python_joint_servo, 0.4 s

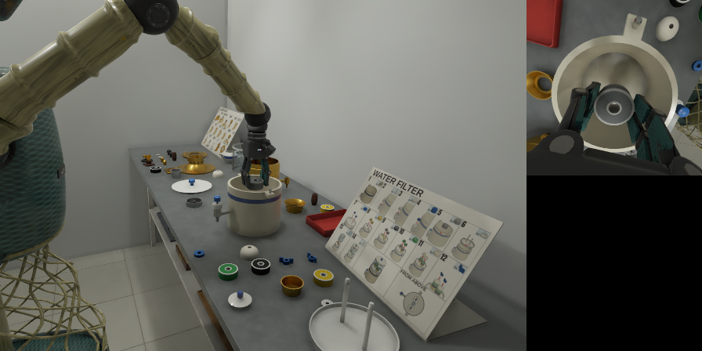R joints 130 2 34 89 -34 -53 123, 790 41 173, 0 0 -100, -98 -20 0, 56. Torso joints 549. Base. Camera 535 -1061 557, 24 92 -31, 97 -24 4
arm.servo_j([2.274, 0.042, 0.590, 1.546, -0.595, -0.926, 2.141])
arm.gripper.move(0.056)
torso.move(0.549)
base.move(0.000, 0.000, 0.000)

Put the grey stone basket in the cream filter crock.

arm.servo_j([2.204, 0.023, 0.560, 1.553, -0.630, -0.841, 2.164])
arm.gripper.move(0.046)
torso.move(0.550)
